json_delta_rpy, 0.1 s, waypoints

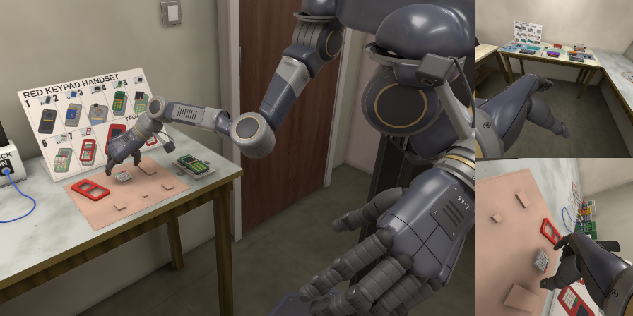R 645 -260 862, 30 -39 -87, 81 58 2, 51, tips 15 0 125, 15 88 125, 6 44 74, -10 41 66, -21 39 59. L 250 421 1136, 61 -33 -72, -52 -85 -5, 96, tips 15 12 123, 21 -106 124, 4 -106 125, -13 -107 122, -28 -104 102. Base. Camera 366 669 1401, -7 -87 -49, -100 9 -1

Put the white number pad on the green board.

{"right": {"position": {"x": 0.0, "y": -0.7, "z": -7.5}, "grip": 0.35, "thumb": {"thumb_x": 0.0, "thumb_y": 14.4, "thumb_z": -0.2}, "index": {"index_x": 0.0, "index_y": -8.3, "index_z": -0.1}, "middle": {"middle_x": 0.0, "middle_y": 0.0, "middle_z": -0.8}, "ring": {"ring_x": 0.0, "ring_y": 0.0, "ring_z": -0.3}, "little": {"little_x": 0.4, "little_y": -0.8, "little_z": -0.6}}, "left": {"position": {"x": 0.3, "y": -0.4, "z": 0.1}, "rotation": {"roll": 0.1, "pitch": -0.1, "yaw": 0.0}}, "base": {"forward": 0.1, "left": 0.5, "turn_left": 0.0}}
